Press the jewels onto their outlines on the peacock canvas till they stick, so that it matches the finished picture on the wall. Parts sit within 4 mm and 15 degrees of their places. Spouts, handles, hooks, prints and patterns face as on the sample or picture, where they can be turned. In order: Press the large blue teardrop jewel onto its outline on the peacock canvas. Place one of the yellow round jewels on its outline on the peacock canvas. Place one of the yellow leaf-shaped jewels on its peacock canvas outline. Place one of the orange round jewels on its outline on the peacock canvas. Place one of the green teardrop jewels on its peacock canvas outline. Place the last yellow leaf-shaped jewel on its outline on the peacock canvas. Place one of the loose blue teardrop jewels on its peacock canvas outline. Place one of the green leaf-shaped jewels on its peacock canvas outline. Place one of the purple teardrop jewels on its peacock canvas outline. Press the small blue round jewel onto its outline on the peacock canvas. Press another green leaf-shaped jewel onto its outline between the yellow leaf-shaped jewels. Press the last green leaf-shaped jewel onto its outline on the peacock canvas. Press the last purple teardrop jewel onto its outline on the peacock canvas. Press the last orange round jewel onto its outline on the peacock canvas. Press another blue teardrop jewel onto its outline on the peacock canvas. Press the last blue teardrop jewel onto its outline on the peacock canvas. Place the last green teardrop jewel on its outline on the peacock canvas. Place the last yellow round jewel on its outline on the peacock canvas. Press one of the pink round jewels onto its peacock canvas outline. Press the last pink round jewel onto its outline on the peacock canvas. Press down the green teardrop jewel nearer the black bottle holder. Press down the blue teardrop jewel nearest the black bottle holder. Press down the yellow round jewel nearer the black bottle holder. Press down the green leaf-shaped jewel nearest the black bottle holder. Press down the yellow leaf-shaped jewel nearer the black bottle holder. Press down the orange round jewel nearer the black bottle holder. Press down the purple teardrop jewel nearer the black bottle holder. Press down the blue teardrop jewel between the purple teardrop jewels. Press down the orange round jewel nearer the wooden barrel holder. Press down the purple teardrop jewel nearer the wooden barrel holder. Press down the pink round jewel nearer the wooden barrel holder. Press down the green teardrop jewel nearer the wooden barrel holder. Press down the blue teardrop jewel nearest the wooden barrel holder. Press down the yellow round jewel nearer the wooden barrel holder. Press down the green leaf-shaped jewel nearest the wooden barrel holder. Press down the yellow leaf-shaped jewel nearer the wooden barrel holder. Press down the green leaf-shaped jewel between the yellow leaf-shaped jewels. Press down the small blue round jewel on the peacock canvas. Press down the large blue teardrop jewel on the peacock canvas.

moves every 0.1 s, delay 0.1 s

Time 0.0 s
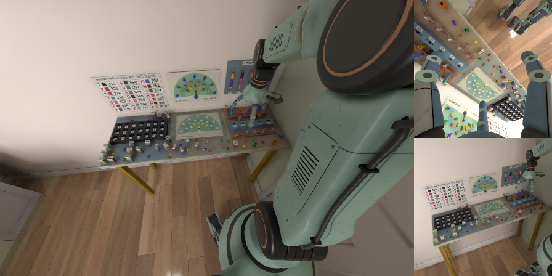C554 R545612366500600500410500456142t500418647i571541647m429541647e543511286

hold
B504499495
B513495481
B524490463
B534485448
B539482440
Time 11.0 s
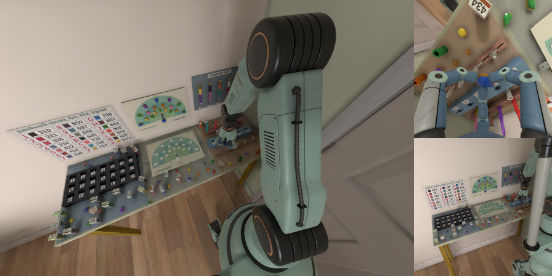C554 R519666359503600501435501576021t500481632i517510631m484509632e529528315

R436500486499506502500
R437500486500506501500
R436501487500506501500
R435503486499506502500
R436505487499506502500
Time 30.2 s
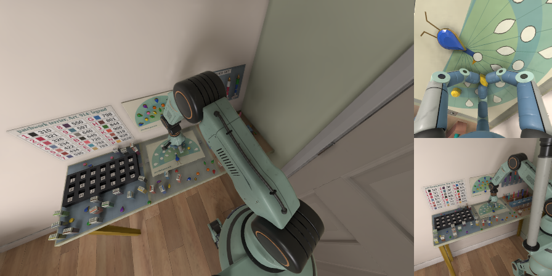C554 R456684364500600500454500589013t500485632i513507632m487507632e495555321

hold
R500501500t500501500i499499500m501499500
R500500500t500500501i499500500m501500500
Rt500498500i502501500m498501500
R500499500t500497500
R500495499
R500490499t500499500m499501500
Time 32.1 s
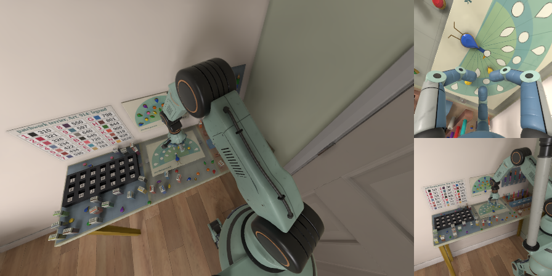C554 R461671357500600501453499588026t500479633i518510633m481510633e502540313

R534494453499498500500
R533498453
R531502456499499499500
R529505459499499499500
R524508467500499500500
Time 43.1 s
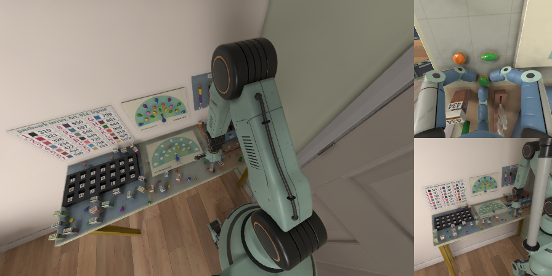C554 R507686341500600500513500599027t500479632i519511632m481511632e517538321

hold
R500500500t500503501i496498501m504498501
Rt500503501
Rt500501500i499499500m501499500
Rt500500499i498499498m502499498
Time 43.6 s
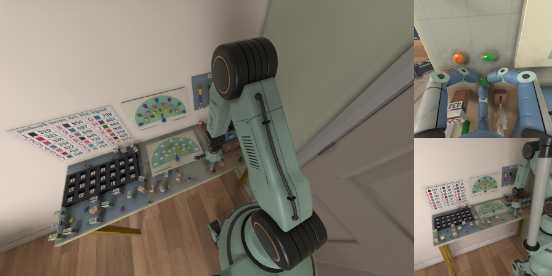C554 R507686341500600500513500599016t500484633i514508633m486508633e517538321

R500500500t500501498i497498497m503498497
R500493500t500502499i496498498m504498498
R500484500m503498499
R498475501500495500500
R496469504500489500500
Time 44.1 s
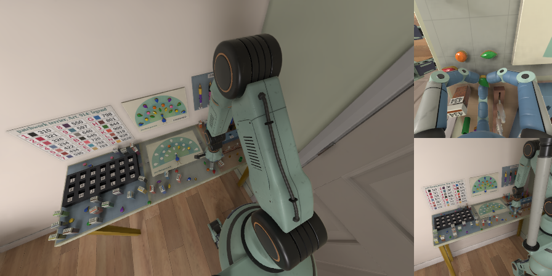C554 R507681341500600500513500599015t500484632i513508632m487508632e519533317

R491470509500478500500t500502499
R487477513500467500500
R485487515500462500500
R484494516500460500500
R483497517500458500500
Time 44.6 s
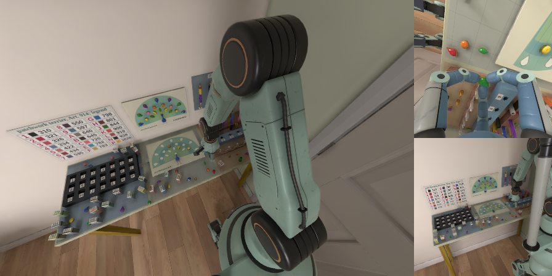C554 R501669347500600500459500591015t500484632i513508632m487507632e520528311

R484499516500458500500
R484500516500458500500
R483500517500458500500
R484500516500459500500
R484500516500458500500
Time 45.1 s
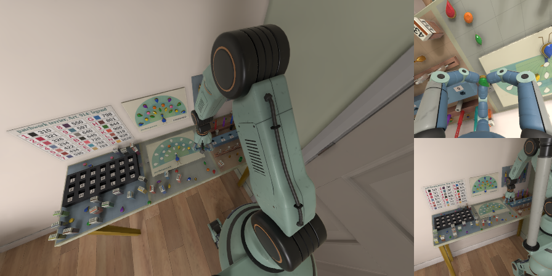C554 R491668357500600500404500527015t500484632i513508632m487507632e516533315

R484501516501458500500
R484501516501458501500
R484502516500458500500
R483503517500458500500
R483505516500458500500
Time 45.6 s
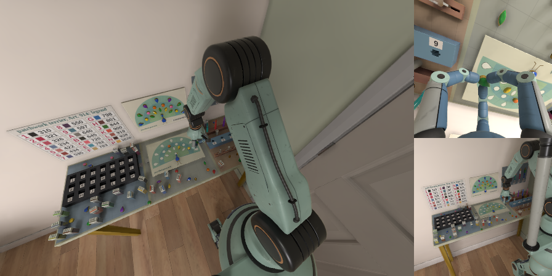C554 R482669365500600500410500456015t500484632i513508632m487507632e511539319

R484506516501459500500
R485509515501461500500
R487512513500465500500
R489515511500472501500i498498499
R492516508500480501500
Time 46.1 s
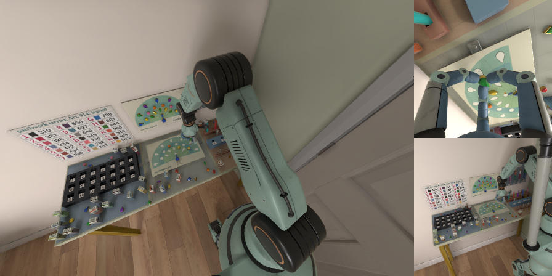C554 R474674373501600500462500407015t500484632i513508632m487507632e506548324

R495514505501488500500
R498511502501495500500
R499506500
hold
R500501500
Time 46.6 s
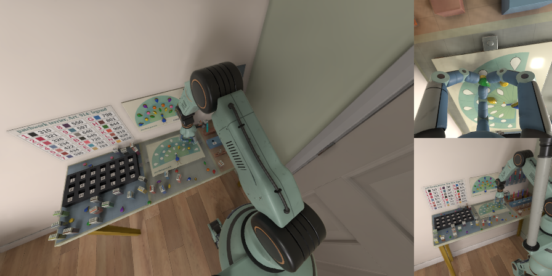C554 R472680375500600500477500403015t500484632i514507632m487507632e505552326

hold
hold
hold
R501501500500510500500
R501503501500518500500
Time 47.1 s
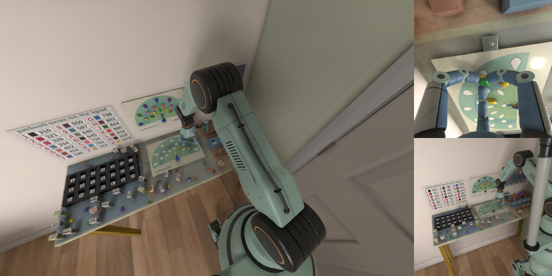C554 R473681375500600500467501405015t500484632i514507632m487507632e505552326

R501507501499513500500
R500510500
R500509500
R500506500
hold
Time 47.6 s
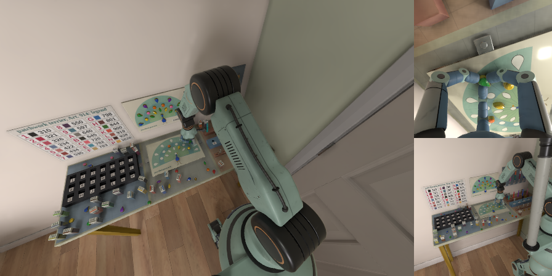C554 R473684375500600500460500408014t500485632i514507632m487507632e504555327

R500502500
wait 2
R500501500t500501499i498499499m501500499
R500500500t500501500i499500500m501500500
Rt500498500i502501500m498501500
R500499500t500497500i503502500m498501500
R500495500i502501500m498501500
R500490500m498501500
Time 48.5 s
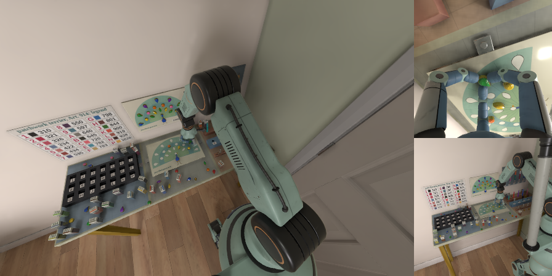C554 R473683375500600500460500408019t500482632i516509632m485508632e504554327

R500491500i501501500
hold
R500499500t500499501
Rm499501501
hold
hold
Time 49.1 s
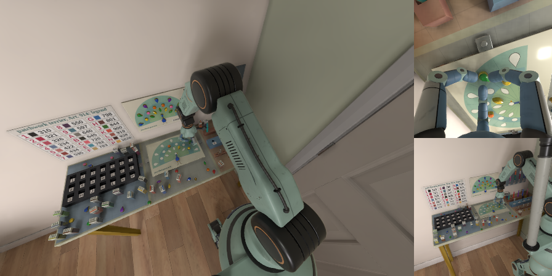C554 R473681375500600500460500408022t500481633i517509632m483510633e505553326

R500493499t500498500i501501501m499501500
R499486495500501500500
R494479483500502500500
R490476468500504500500m499500500
R486480454500506500500
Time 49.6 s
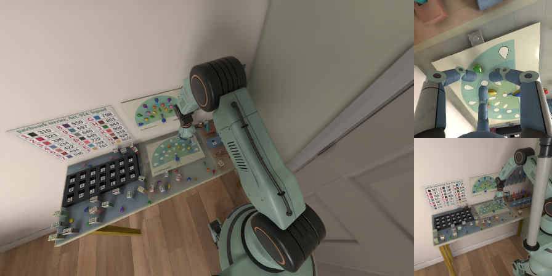C554 R470672367500600500457500410025t500479633i518510633m482510633e505544320

R483487446500507500500
R482494445500508500500
R482498446499508500500
R482500443499507500500
R482500442499507500500
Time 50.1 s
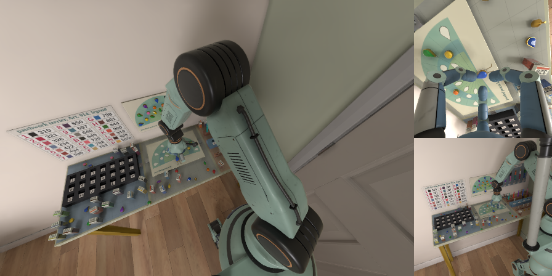C554 R461669337500600501445501417025t500479633i518510633m482510633e501534304

R482501443499508500500
R483502448499507500500
R486503457499506500500
R489504466499505500500
R493505479499503500500
